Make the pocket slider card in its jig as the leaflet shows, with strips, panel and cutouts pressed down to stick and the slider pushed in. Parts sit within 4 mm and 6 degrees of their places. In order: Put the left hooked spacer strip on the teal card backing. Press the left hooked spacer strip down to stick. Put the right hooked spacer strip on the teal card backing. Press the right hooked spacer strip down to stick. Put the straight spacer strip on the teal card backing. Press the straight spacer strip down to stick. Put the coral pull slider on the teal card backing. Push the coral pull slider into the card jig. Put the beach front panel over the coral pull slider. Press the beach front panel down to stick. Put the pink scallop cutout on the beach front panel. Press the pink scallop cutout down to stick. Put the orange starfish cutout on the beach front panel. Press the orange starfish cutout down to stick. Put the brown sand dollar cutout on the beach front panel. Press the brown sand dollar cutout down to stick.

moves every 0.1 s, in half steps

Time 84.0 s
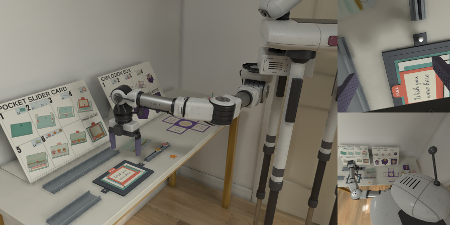C522 R460647515502600498587497450110e547595494

R518500608503492500500e486514508
R518502608503494500500e486510511
R520502606501494502500
R519508605501494502500
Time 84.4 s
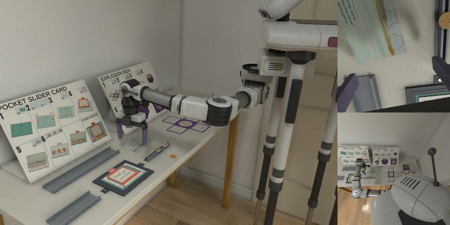C522 R465648538501600499589498455110e544596496

R518510600501494502500
R514528576503494500500
R509538547503496500500
R504528522
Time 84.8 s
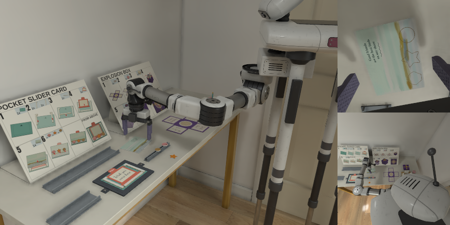C522 R468652554500600500591500459110e540599499

R501510507
hold
hold
R497516492
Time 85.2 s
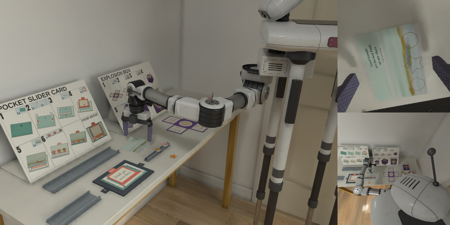C522 R468654555500600500591500459110e540599500

R495530487
R495536487
R497530492
R499518498
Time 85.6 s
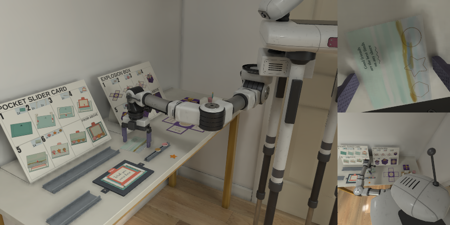C522 R467661553500600500591500459110e540603499

R500510500
hold
R500508500501500502488
hold
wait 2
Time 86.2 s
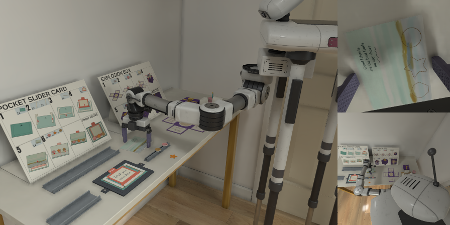C522 R467661553501600500591499459102e540603499

hold
hold
hold
hold
R500488500
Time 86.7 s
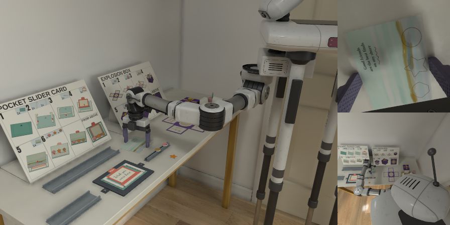C522 R467661553500600500591500459100e540603499

R499468496
R499444476500504500500
R499436453500506500500
R495450425501506502500
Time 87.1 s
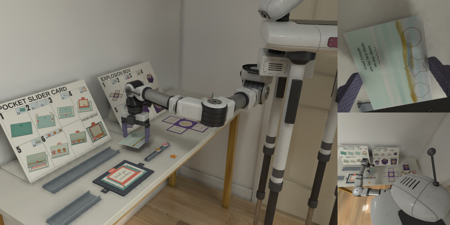C522 R466651548500600500590500457100e542598498

R492472405500506500500
R491488395500506500500
R492496392500506500500
R492500392498506501500
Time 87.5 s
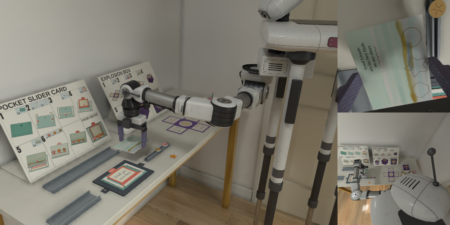C522 R465647526500600501588500453100e549596493

R492500392498506501500
R492500392498506501500
R490502393500506500500
R491512398500506500500
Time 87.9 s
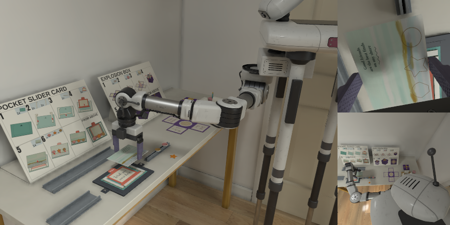C522 R463647503500600501586500449100e553595491

R493520409498506501500
R495530438
R497536470498504501500
R498526491
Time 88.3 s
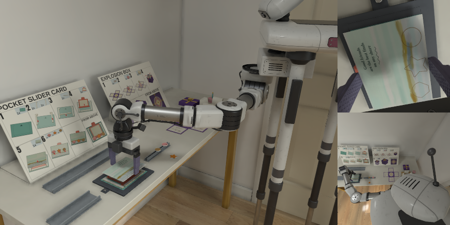C522 R462653489500600501584501446100e553598490

hold
R500500500
hold
R500502500
R500508500
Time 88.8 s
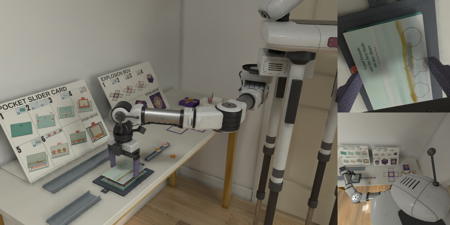C522 R461654489499600500584501445100e553599490

R499516498499498498500
R499518498
R500514500
R502510499
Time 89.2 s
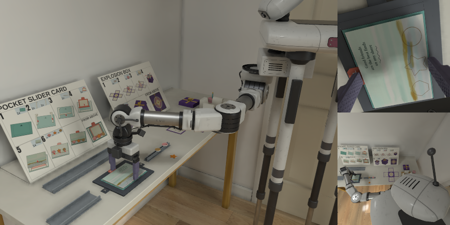C522 R461658489500600500584500446098e553600491

R500506500500500500509
hold
hold
hold
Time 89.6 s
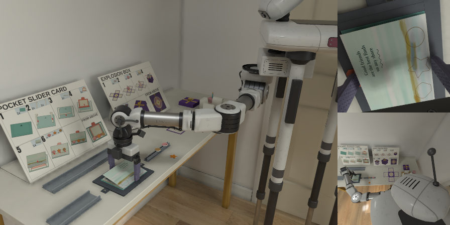C522 R461658489500600499584499446107e552600491

hold
R500494500
R502490499
R511492494
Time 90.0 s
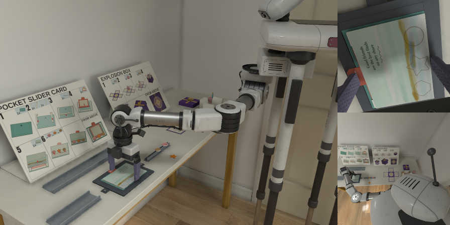C522 R461657489500600499584500446107e553600491

R518496491
R512498493
hold
R500502500
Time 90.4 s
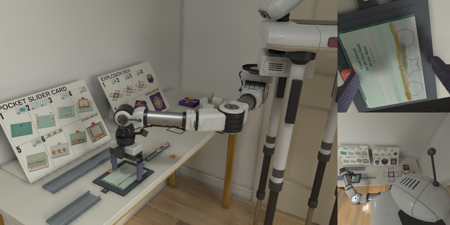C522 R464657487500600500584500446107e555600489

R500502500500500500460
R502500499500500500460
R500500500500500500460
hold
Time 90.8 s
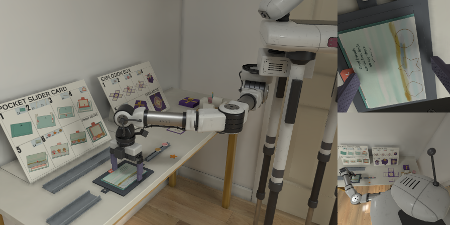C522 R464657487500600500584500446107e555600489

R500500500
hold
hold
hold
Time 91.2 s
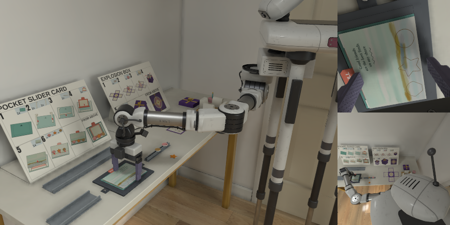C522 R464657487500600500584500446088e555600489

R500500500500500500460
R500500500500500500460
R500500500500500500460
R500500500500500500460
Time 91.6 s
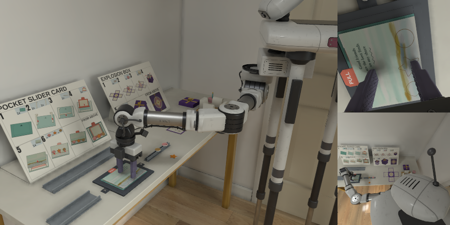C522 R464657487500600500584500446043e555600489

R500500500500500500460
R500500500500500500465
hold
hold
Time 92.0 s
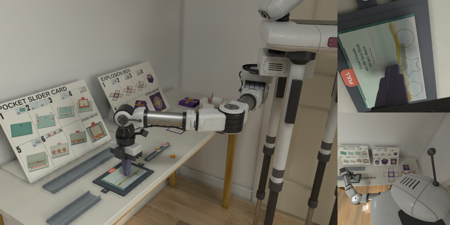C522 R464657487500600500584500446000e555600489

hold
R500504500
R500508500
R500512500
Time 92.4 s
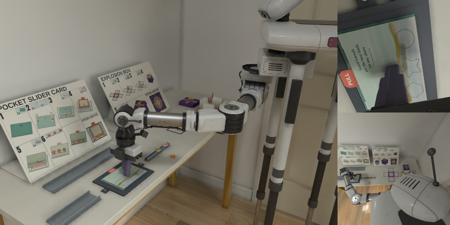C522 R464658487500600500584500446000e555600489

R500512500
R500514500
R500518500
R500520500
R500520500502500499500
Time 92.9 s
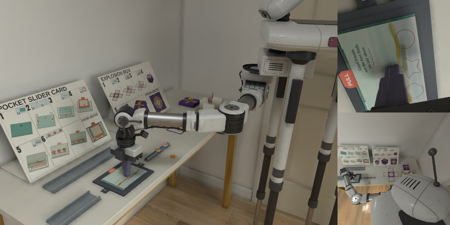C522 R464658487500600500584500446000e555600489

hold
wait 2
R500506500
R502496499
R515490490
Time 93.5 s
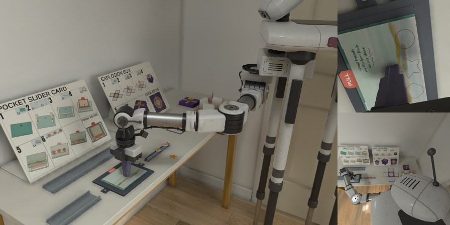C522 R464658487500600500584500446000e555600489

R535486480
R548490470
R553498467
R539510475
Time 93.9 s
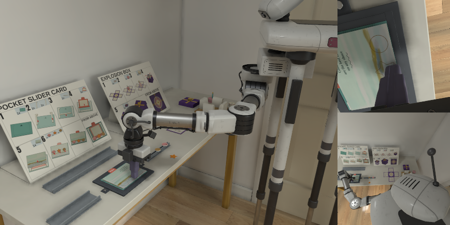C522 R473656482500600500584500446000e564599485

R523516487
R506514498
R497506502
R494500502
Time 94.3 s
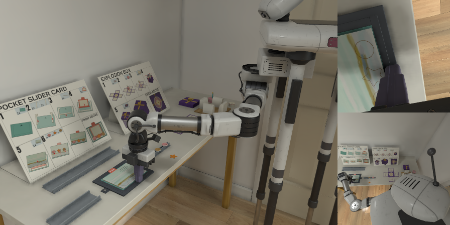C522 R475658480500600500584500446000e567600484

R494500502
R495500504
R495500504
hold
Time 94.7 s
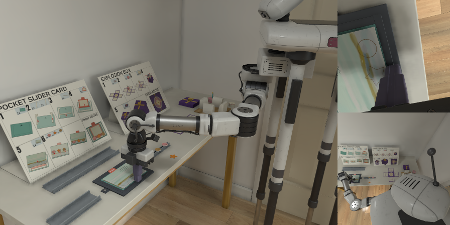C522 R474658481500600500584500446000e566600484

hold
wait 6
R500496500
R492490506
R480484513
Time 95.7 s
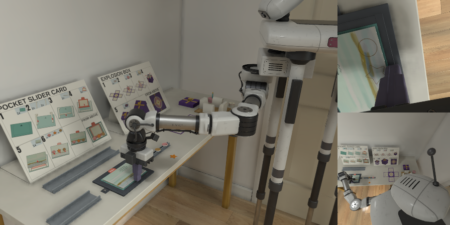C522 R474657481500600500584500446000e565600485

R463488524
R452496530
R460506526
R475514514
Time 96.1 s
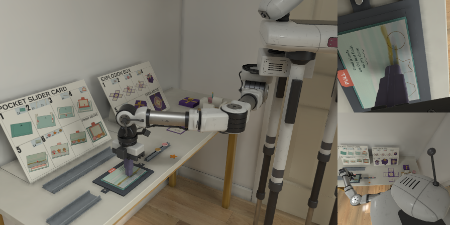C522 R465656487500600500584500446000e556599488

R489516506
R497514502
R500514500
R500516500
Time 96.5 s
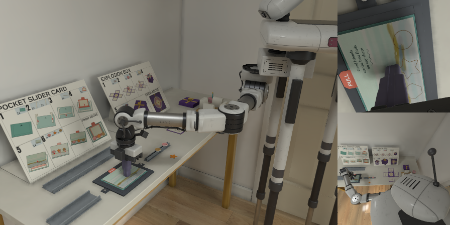C522 R464658487500600500584500446000e555600489

R500518500
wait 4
R500506500
R501492502
R503468508
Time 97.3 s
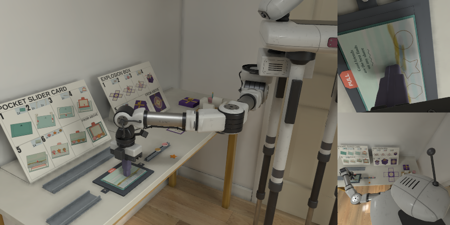C522 R464657488500600500584500446000e555600489

R511446517500500500540
R526450543500500500540
R539466569500500500540
R548482581500500500540
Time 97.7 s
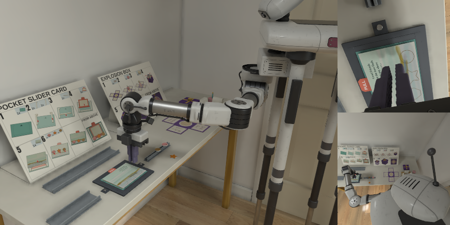C522 R470648498500600500584500446015e560595487

R552492586500500500536e532504485
R551500587
R551502587
R551502587
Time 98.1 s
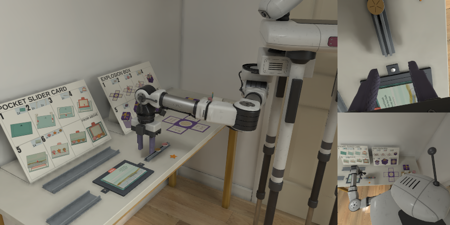C522 R481647517499600499584500446044e566595484

R552502589
R552502589
R551502587
R549502586502498499500
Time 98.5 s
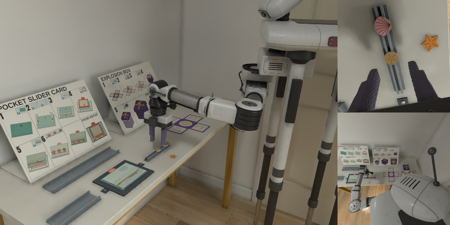C522 R492647535499600499584500446044e568595484

R547504583
R539510569
R529516551
R515514526
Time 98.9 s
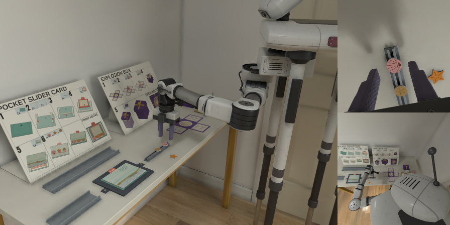C522 R500649549499600500585500447044e565595485

R506506508
hold
hold
R492514493502502499493
R486528485
